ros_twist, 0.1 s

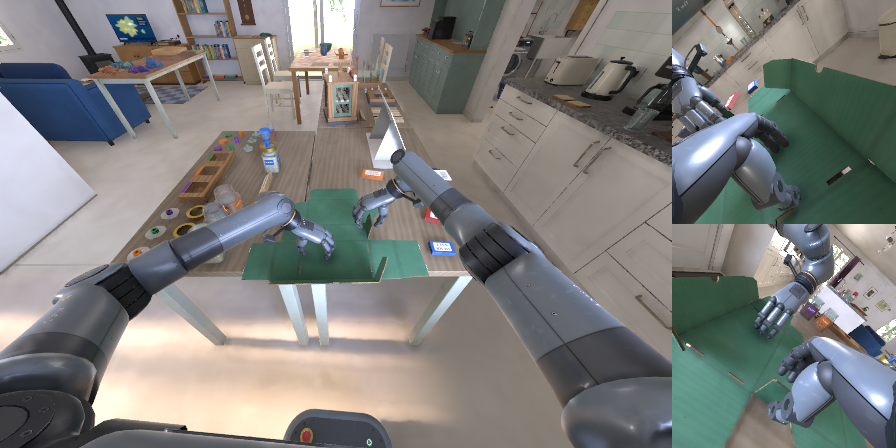R 673 -70 880, -2 9 -100, -10 99 9, 39, tips 17 20 124, 26 75 125, 6 75 125, -15 76 121. L 564 103 838, 1 -1 -100, -5 100 -1, 58, tips 13 -10 123, 27 -84 125, 6 -86 124, -16 -86 121. Base. Head 4 45. Camera 126 4 1421, 70 5 -71, 7 -100 0

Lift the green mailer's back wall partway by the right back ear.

right_twist: {linear: {x: 0.000, y: 0.000, z: 0.000}, angular: {x: 0.00, y: 0.00, z: 0.00}}
right_gripper: {position: 0.036}
right_thumb: {thumb_x: 0.000, thumb_y: 0.000, thumb_z: 0.000}
right_index: {index_x: 0.007, index_y: 0.005, index_z: -0.010}
right_middle: {middle_x: 0.000, middle_y: 0.024, middle_z: -0.010}
right_ring: {ring_x: 0.000, ring_y: 0.000, ring_z: 0.000}
left_twist: {linear: {x: 0.000, y: 0.000, z: 0.000}, angular: {x: 0.00, y: 0.00, z: 0.00}}
left_gripper: {position: 0.061}
left_thumb: {thumb_x: 0.000, thumb_y: 0.000, thumb_z: 0.000}
left_index: {index_x: 0.000, index_y: 0.000, index_z: 0.000}
left_middle: {middle_x: 0.000, middle_y: 0.000, middle_z: 0.000}
left_ring: {ring_x: 0.000, ring_y: 0.000, ring_z: 0.000}
cmd_vel: {linear: {x: 0.000, y: 0.000}, angular: {z: 0.00}}
head: {pan: 0.00, tilt: 0.00}
